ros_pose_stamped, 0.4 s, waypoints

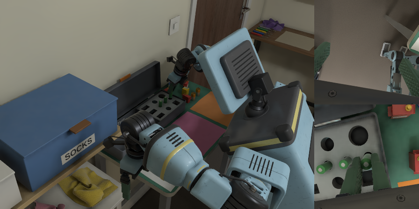R 585 -233 108, 30 -5 -95, -19 -98 0, 16. L 404 450 232, 0 0 -100, 0 -100 0, 110. Base. Camera 112 1002 966, 33 -74 -59, -90 -44 6
right_pose: {position: {x: 0.5847, y: -0.2332, z: 0.1079}, orientation: {x: 0.984, y: -0.094, z: 0.152, w: 0.013}}
right_gripper: {position: 0.0157}
left_pose: {position: {x: 0.4042, y: 0.4496, z: 0.2318}, orientation: {x: 1.000, y: 0.000, z: 0.000, w: 0.000}}
left_gripper: {position: 0.1100}
base: {forward: 0.0000, left: 0.0000, turn_left: 0.000}

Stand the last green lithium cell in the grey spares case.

right_pose: {position: {x: 0.5846, y: -0.2336, z: 0.1022}, orientation: {x: 0.984, y: -0.093, z: 0.151, w: 0.013}}
right_gripper: {position: 0.0104}
base: {forward: 0.0000, left: -0.0001, turn_left: 0.000}
